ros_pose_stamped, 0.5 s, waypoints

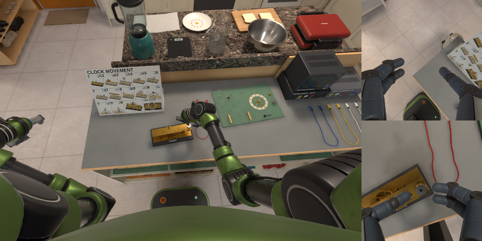R 519 -86 103, 11 -6 -99, -28 -96 3, 36, tips 0 -27 129, 12 26 130, -12 26 130. L 388 536 415, 39 38 -84, 70 -71 0, 67, tips 0 43 145, 12 -41 147, -12 -41 147. Base. Camera 95 -3 1002, 44 -3 -90, -7 -100 0
right_pose: {position: {x: 0.5195, y: -0.0858, z: 0.1032}, orientation: {x: 0.988, y: -0.143, z: 0.061, w: 0.023}}
right_gripper: {position: 0.0362}
right_thumb: {thumb_x: 0.0000, thumb_y: -0.0272, thumb_z: 0.1289}
right_index: {index_x: 0.0115, index_y: 0.0261, index_z: 0.1303}
right_middle: {middle_x: -0.0115, middle_y: 0.0261, middle_z: 0.1304}
left_pose: {position: {x: 0.3882, y: 0.5358, z: 0.4145}, orientation: {x: -0.887, y: -0.365, z: -0.263, w: 0.107}}
left_gripper: {position: 0.0668}
left_thumb: {thumb_x: 0.0000, thumb_y: 0.0426, thumb_z: 0.1451}
left_index: {index_x: 0.0115, index_y: -0.0414, index_z: 0.1465}
left_middle: {middle_x: -0.0115, middle_y: -0.0411, middle_z: 0.1467}
base: {forward: 0.0000, left: 0.0000, turn_left: 0.000}

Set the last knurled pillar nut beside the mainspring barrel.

right_pose: {position: {x: 0.5375, y: -0.1214, z: 0.1202}, orientation: {x: 0.971, y: 0.115, z: 0.187, w: 0.097}}
right_gripper: {position: 0.0365}
right_thumb: {thumb_x: 0.0000, thumb_y: -0.0274, thumb_z: 0.1288}
right_index: {index_x: 0.0115, index_y: 0.0262, index_z: 0.1303}
right_middle: {middle_x: -0.0115, middle_y: 0.0259, middle_z: 0.1304}
left_pose: {position: {x: 0.3883, y: 0.5357, z: 0.4146}, orientation: {x: -0.887, y: -0.365, z: -0.263, w: 0.107}}
left_gripper: {position: 0.0665}
left_thumb: {thumb_x: 0.0000, thumb_y: 0.0424, thumb_z: 0.1451}
left_index: {index_x: 0.0115, index_y: -0.0410, index_z: 0.1465}
left_middle: {middle_x: -0.0115, middle_y: -0.0413, middle_z: 0.1465}
base: {forward: 0.0000, left: 0.0002, turn_left: 0.000}
